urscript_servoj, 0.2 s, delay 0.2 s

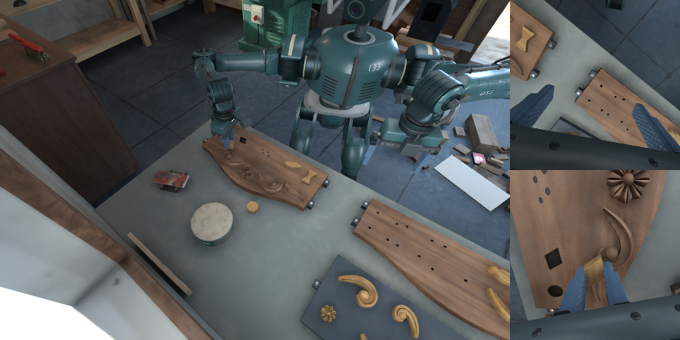R joints 94 77 -79 113 97 -104 137, 383 -370 73, 0 -1 -100, 98 -18 0, 24. L joints 122 24 -100 79 118 -99 55, 480 103 201, 0 0 -100, 0 100 0, 110. Torso joints 244. Base. Camera 939 -119 697, -58 -17 -79, -24 97 -3
servoj([1.6418, 1.3432, -1.3793, 1.9675, 1.6850, -1.8114, 2.3947]) # right
rq_move(200) # right
servoj([2.1349, 0.4141, -1.7414, 1.3848, 2.0658, -1.7292, 0.9659]) # left
rq_move(0) # left
set_torso([0.244])
set_base([0.000, 0.000, 0.0000])

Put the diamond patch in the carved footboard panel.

servoj([1.6305, 1.4114, -1.3656, 2.0861, 1.7175, -1.8058, 2.5186]) # right
rq_move(255) # right
set_base([0.000, 0.000, 0.0002])
